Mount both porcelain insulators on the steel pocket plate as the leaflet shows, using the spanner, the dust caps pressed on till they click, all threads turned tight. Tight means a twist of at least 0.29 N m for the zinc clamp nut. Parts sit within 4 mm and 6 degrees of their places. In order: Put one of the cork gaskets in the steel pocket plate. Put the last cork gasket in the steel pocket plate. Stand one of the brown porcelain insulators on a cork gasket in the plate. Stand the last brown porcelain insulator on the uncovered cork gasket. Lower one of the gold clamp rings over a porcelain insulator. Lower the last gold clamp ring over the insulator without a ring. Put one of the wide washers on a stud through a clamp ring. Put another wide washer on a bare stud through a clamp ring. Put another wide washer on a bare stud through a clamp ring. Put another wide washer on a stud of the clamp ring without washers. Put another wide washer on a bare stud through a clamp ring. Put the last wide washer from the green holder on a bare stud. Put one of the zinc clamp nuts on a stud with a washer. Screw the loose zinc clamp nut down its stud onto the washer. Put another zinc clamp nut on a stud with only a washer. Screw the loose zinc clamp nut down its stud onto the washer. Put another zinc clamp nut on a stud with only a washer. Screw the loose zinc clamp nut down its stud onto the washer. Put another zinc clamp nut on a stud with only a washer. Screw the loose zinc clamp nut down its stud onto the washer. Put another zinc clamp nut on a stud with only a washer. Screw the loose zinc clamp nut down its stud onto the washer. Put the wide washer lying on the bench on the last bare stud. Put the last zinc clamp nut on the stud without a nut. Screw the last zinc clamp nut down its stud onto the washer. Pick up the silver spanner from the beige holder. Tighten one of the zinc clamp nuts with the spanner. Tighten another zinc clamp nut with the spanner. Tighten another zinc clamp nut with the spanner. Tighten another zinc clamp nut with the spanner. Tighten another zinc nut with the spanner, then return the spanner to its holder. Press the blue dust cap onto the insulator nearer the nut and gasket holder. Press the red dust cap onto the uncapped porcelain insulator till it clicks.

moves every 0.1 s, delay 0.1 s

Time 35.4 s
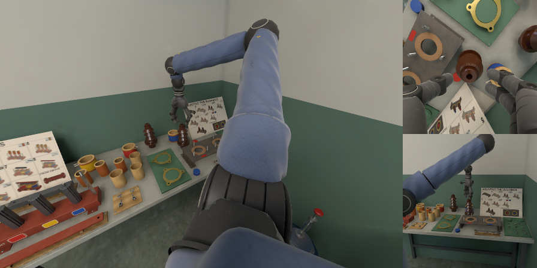C533 R466611457500600500410500543061t500457676i515541678m485541678e554492398 E432532

R501516498e498510506
R501510499
R501504499
hold
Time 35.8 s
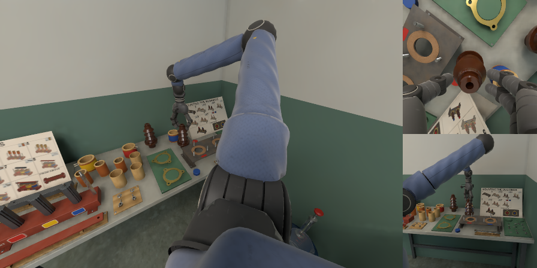C533 R467618457500600500410500543061t500457676i515541678m485541678e554494399 E432532

hold
hold
hold
Rt500505500i500495500m500495500
hold
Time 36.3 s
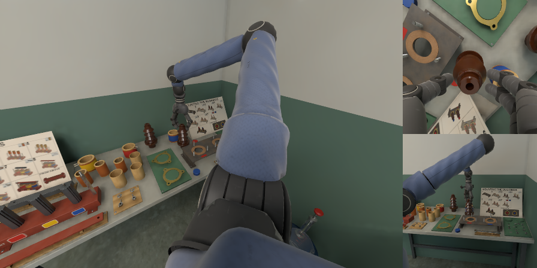C533 R467618457500600500410500543060t500458676i515540678m485540678e554494399 E432532

Rt500505500i500495500m500495500
Rt500505500i500495500m500495500
Rt500505500i500495500m500495500
Rt500505500i500495500m500495500
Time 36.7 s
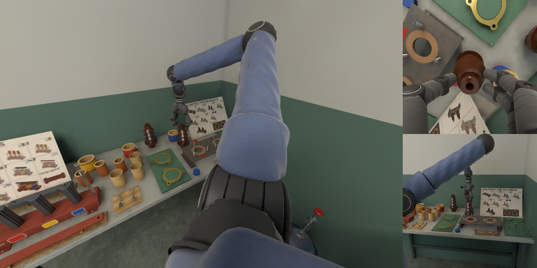C533 R467618457500600500410500543045t500465676i515533678m485533678e554494399 E432532

Rt500505500i500495500m500495500
Rt500499500i500495500m500495500
Ri500495500m500495500
Ri500501500m500495500
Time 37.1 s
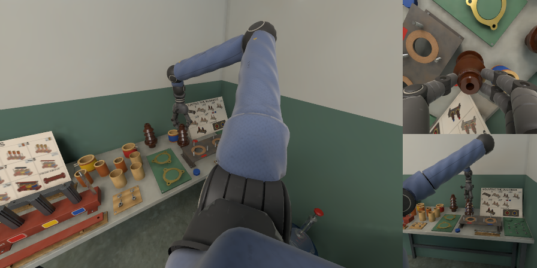C533 R466618457500600500410500543041t500465677i515529678m485528678e554494399 E432532

Rt500507499i500497499m500497499
Rt500518495i500488496m500490496
Rt500528490i500480493m500482493
Rt500525491i500481494
Rt500525491i500481494m500481494
Ri500480494
Rt500526491m500480494
Ri500479494
Rt500527490i500479493m500480493
Rm500479493
Rt500528490i500478493
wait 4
R501497498
hold
hold
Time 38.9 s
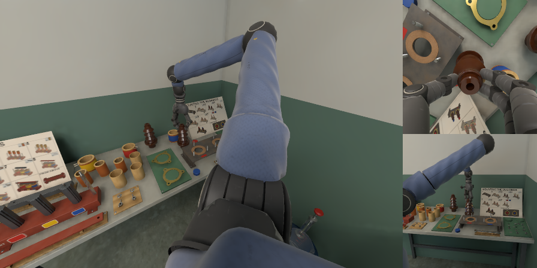C533 R467618456500600500410500543036t500469676i515528678m485527678e555495399 E432532

R501492499
R502486499
R507474498
R516463497
